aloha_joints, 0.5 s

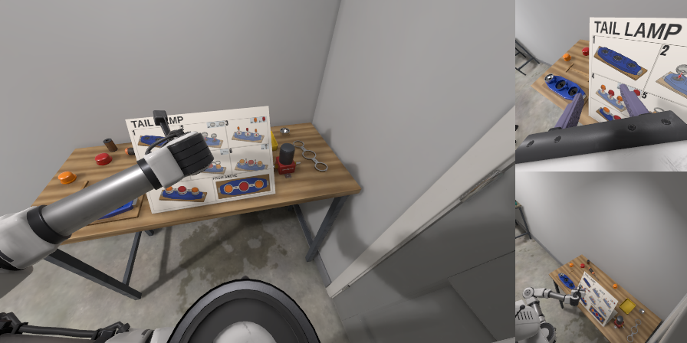R joints -85 100 74 141 128 99 -92, 664 188 204, 63 56 -54, 66 -75 -1, 66. Torso joints 546. Base. Camera 250 -13 539, 69 -11 -71, -16 -99 0
[-1.490, 1.748, 1.285, 2.464, 2.241, 1.724, -1.613, 0.60, 0.546, 0.000, 0.000, 0.000]

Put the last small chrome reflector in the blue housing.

[-1.140, 1.946, 1.305, 2.439, 2.055, 1.845, -1.897, 0.60, 0.546, 0.000, 0.000, 0.000]
